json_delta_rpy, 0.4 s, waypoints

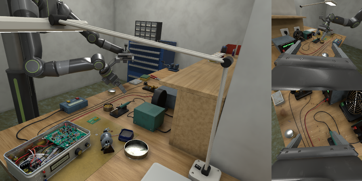R 546 -302 114, 54 31 -78, 44 -90 -5, 110. L 606 4 207, -13 -99 -7, -99 13 -4, 110. Camera 477 -1227 478, 17 91 -38, 99 -16 6

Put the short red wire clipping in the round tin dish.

{"right": {"position": {"x": -2.2, "y": -3.7, "z": -12.2}, "rotation": {"roll": -4.0, "pitch": 2.5, "yaw": 0.7}}, "left": {"position": {"x": -1.0, "y": 0.0, "z": 0.1}, "rotation": {"roll": -0.1, "pitch": -0.1, "yaw": 0.0}}}
